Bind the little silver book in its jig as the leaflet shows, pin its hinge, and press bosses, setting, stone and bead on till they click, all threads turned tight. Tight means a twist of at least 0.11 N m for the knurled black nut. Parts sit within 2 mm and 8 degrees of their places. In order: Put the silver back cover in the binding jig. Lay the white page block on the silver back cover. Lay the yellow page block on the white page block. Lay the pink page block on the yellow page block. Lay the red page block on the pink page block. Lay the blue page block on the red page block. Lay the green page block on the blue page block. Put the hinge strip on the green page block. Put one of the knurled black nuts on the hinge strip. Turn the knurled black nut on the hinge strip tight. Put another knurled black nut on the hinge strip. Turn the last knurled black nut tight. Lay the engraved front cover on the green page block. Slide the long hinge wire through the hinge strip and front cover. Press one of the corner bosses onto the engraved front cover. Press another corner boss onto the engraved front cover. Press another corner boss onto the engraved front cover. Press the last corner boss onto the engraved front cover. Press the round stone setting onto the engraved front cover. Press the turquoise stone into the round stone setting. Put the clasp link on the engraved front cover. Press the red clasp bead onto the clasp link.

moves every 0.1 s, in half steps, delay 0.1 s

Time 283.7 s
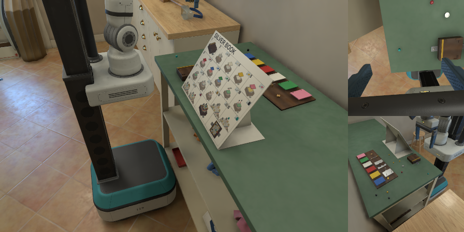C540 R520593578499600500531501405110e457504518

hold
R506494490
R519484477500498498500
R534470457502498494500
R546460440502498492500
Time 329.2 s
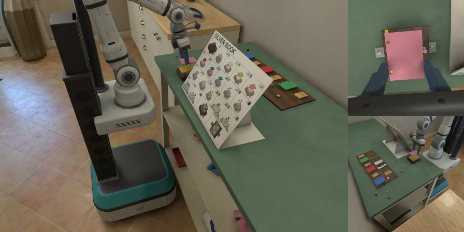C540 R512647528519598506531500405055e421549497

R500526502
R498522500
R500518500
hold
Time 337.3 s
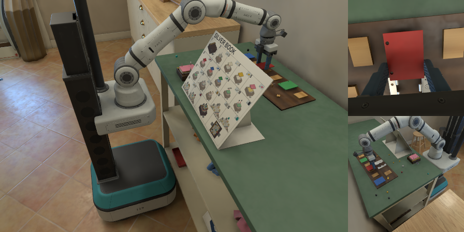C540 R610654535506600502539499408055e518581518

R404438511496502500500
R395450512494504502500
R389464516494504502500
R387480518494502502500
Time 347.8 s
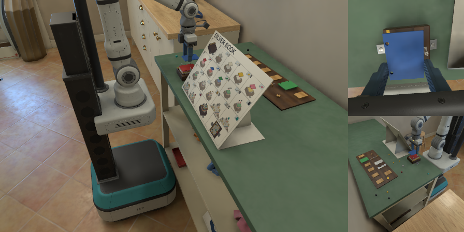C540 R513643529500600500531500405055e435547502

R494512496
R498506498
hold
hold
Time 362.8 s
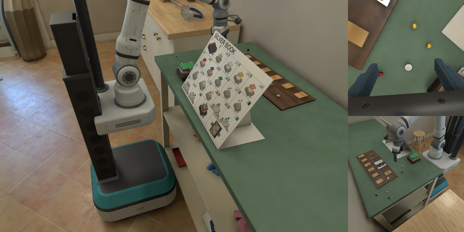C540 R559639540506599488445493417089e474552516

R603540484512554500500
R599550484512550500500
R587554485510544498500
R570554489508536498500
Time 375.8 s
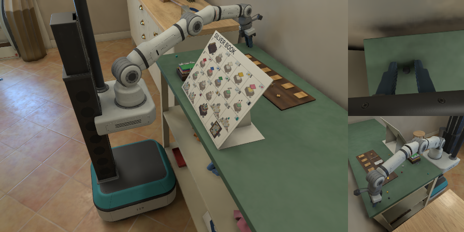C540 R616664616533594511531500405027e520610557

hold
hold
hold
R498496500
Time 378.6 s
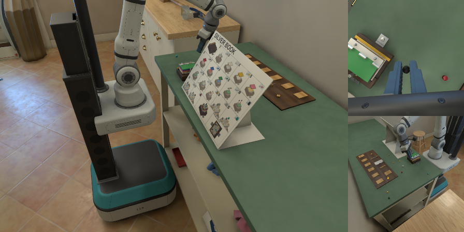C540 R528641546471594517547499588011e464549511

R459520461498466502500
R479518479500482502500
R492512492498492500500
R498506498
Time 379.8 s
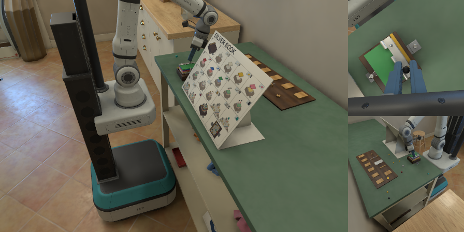C540 R518648537467594507520500598011e460548510

hold
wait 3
R498500500500500500510
hold
hold
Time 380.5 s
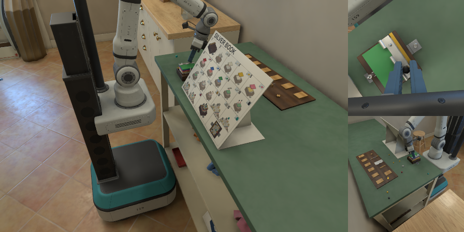C540 R518649537467594507520500598011e461548510

hold
R500500500500498498500
R502502500500492492500
R502502498499484486500
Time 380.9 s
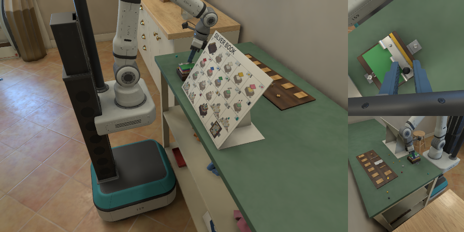C540 R518649537467594507519500598021e460548510

R502502498497474476500
R504500500497468468500
R504500500499466466500
R504500500501470470500
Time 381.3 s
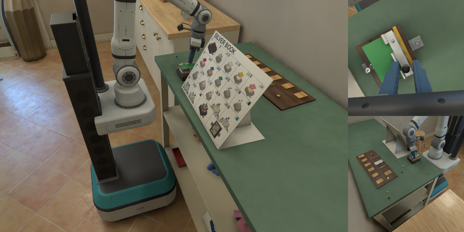C540 R518650537482598501503499600021e453547508

R504500500501478478500
R502498500501486486479
R502500500500492492500
hold
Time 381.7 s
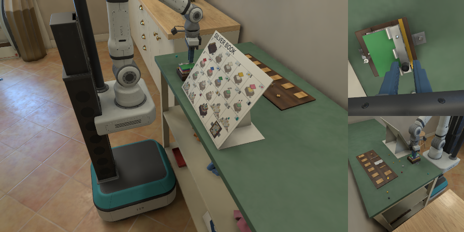C540 R519650537499600500485500599021e445547506

hold
hold
hold
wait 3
R500502500500508500500
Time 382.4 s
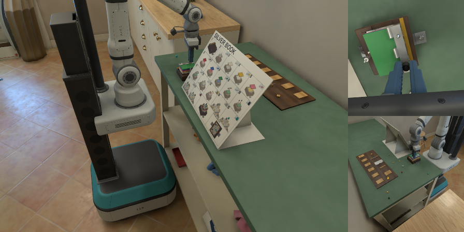C540 R519650537501600500484500599011e445546505

R500502500502546500500
R500502500502588500500
R500502502502610500500
R500502502500614500500
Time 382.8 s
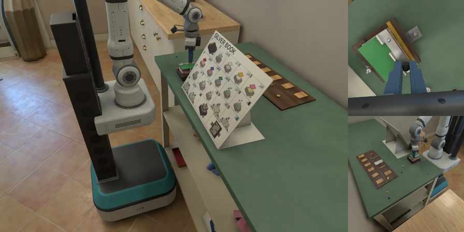C540 R519650537500600501526499597011e445546505

R500502502500616500500
R500502502502616500500
R500502500502614500500
R500500500502614500500
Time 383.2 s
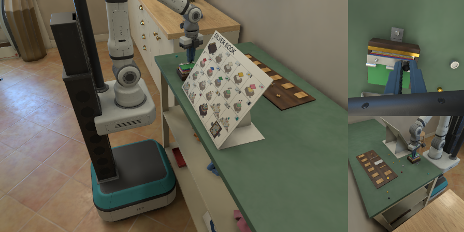C540 R519650537501600500589499545011e445546505

R498500500502614500500
R498500500502614500500
R498500500502614500500
R498500502502614500500
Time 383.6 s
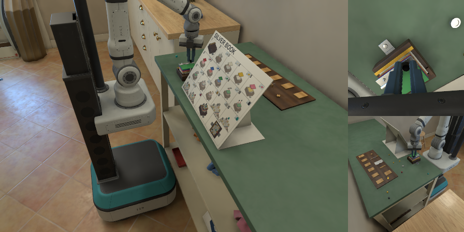C540 R519650537501600501594500465011e445547505

R498500502502614500500
R498500502502614502500
R498500500502614502500
R498500500502614502500
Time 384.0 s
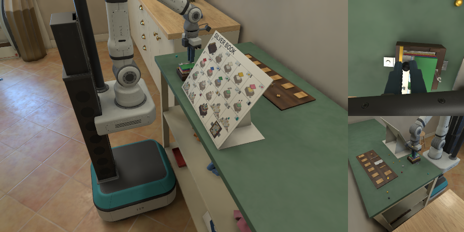C540 R519650537501600500537500407011e445547505

R498500502502614500500
R498500502502614500500
R498500502502614500500
R498500502502614500500
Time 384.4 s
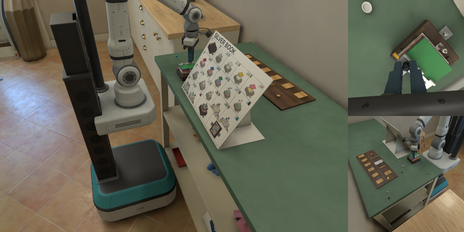C540 R519650537501600500456501410011e445546505

R498500502502614500500
R498500502502614500500
R498500500502614500500
R498500500502614500500
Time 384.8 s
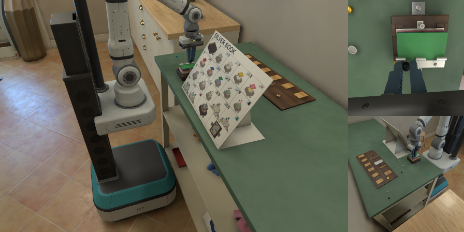C540 R519650537501600500404501472011e445546505

R500500500502614500500
R500500502502614500500
R500500502500614500500
R500500502500606500510
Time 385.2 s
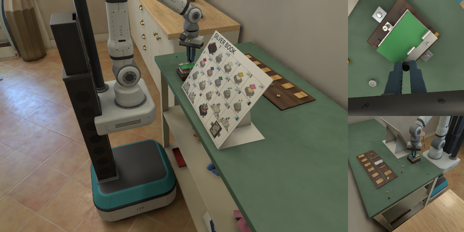C540 R519650537501600500415500552011e445546505

R500500502502568500508
R500500502502526500500
hold
R500500500500492500500
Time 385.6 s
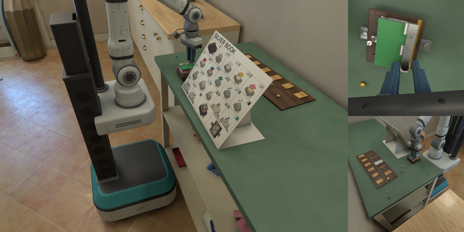C540 R519650537500600500443500582019e445547505

R500500498500454500500
R500500500500412500500
R500498500498390500500
R500498500498386500500
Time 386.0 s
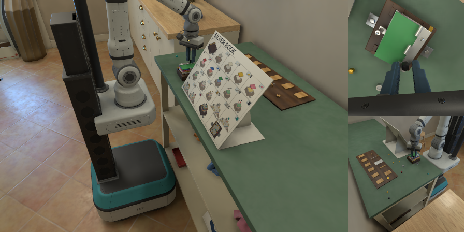C540 R519650537500600501414500551019e445547505

R500500500500386500500
R500500500500386502500
R500500500498386500500
R500500500498386500500
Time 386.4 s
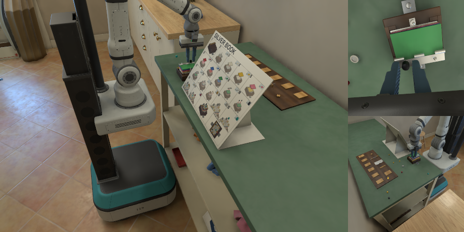C540 R519650537500600501404500471019e445547505

R498500500500386500500
R500500500500386502500
R500500500498386500500
R500500500498386500500
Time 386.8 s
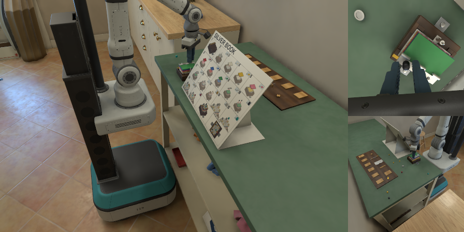C540 R519650537500600501458501409019e445547505

R500498500498386500500
R500500500500386500500
R500500500500386500500
R500500500498386500500
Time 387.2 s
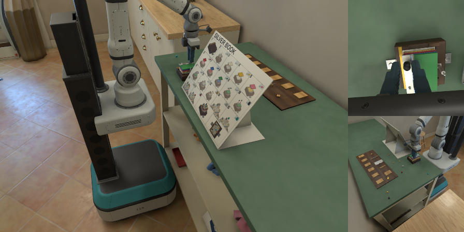C540 R519650537500600501539501408019e445546505

R500500500498386500500
R500500500498386500500
R500500498498386500500
R500498500498386500500
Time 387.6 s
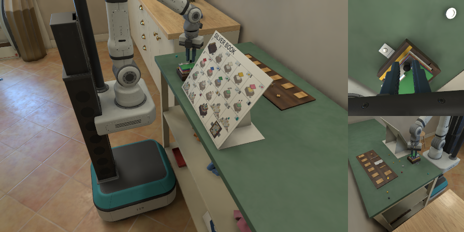C540 R519650537500600500594500466019e445547505

R500500500500386502500
R500500500500386502500
R500500500500386500500
R500498500498386498500
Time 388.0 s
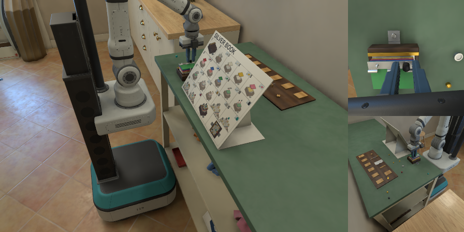C540 R519650537500600501588500547019e445547505

R500500500498386500500
R500500500500386500500
R500500500500386500500
R500498500500394500500
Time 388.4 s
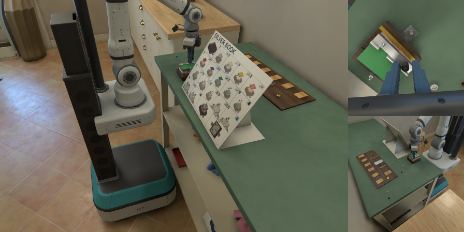C540 R519650537500600501524499597019e445547505

R500500500500432500500
R500500500500474500500
hold
hold
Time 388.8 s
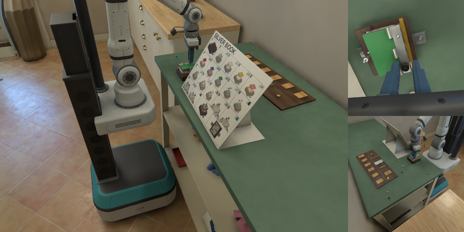C540 R519650537500600501484499599019e445547505

R502500500500502500481
hold
hold
hold
hold
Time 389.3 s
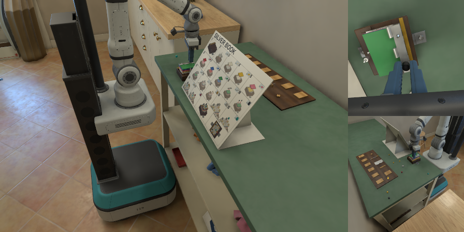C540 R519650537500600501484500599012e445546505

hold
R500500500500506500500
R500500500500546500500
R500500500500588500500
R498500500500610500500
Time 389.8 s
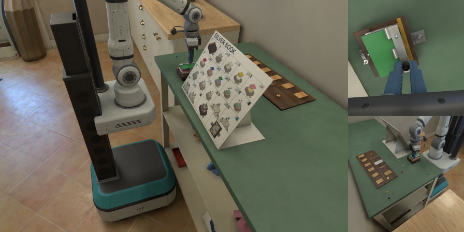C540 R519650537500600501498499600011e445547505

R498500500500614500500
R498500500502614500500
R498500500502614500500
R498500502502614500500
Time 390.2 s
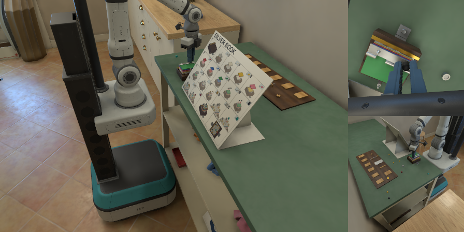C540 R519650537501600500571499570011e445546505

R498500502500614500500
R498500502502614502500
R500500500502614502500
R500500500502614500500
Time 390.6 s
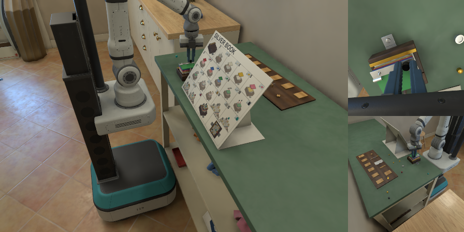C540 R519650537501600500600499495011e445546505

R498500500500614500500
R498500502500612500500
R498500502502614500500
R498500502502614500500
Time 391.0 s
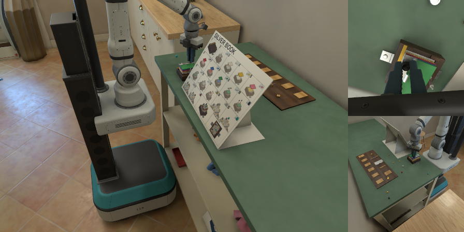C540 R519650537500600500564500423011e445546505

R500500500502614500500
R500500500502614500500
R498500502502614500500
R498500502502614500500
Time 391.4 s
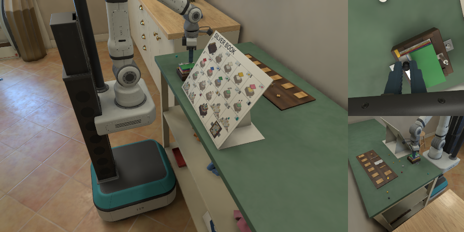C540 R519650537500600500485500401011e445547505

R498500502502614500500
R498500502502614500500
R498500502502614500500
R498500502502614500500
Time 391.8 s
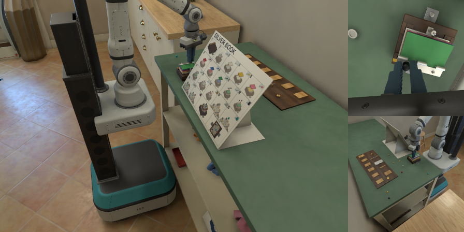C540 R519650537500600500417500444011e445547505

R500500500502614500500
R500500500502614500500
R498500500502614500500
R498500502500614500500
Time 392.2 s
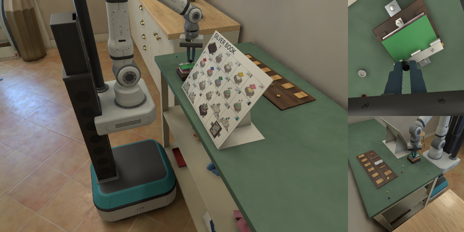C540 R519650537500600501403500524011e445547505

R498500502500606500510
R498498502500568500508
hold
hold
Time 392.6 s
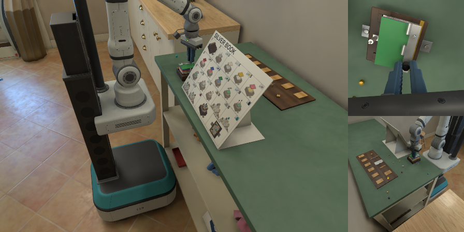C540 R519650537500600500441500581014e445547505

R500500500500492500500
R502500500500454500500
R500500500500412500500
R500500500500390500500
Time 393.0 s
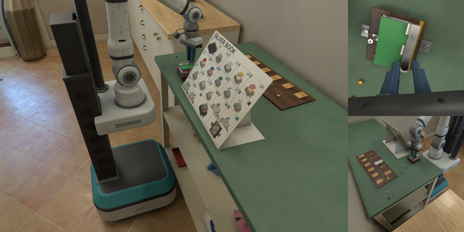C540 R519650537500600500432500574019e445547505

R500500498500386500500
R500500498498386500500
R500500500498386500500
R500500502498386502500
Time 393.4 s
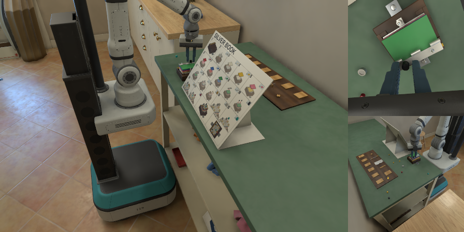C540 R519650537501600501400501501019e444546505

R500500500498386502500
R500500500500386500500
R500498500500386500500
R500500500500386500500
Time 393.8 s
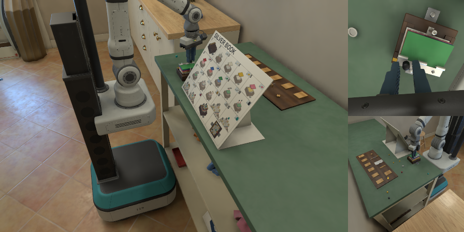C540 R519650537500600500432500427019e445547505

R500500500498386500500
R500500500498386500500
R500500500498386500500
R500500500498386502500
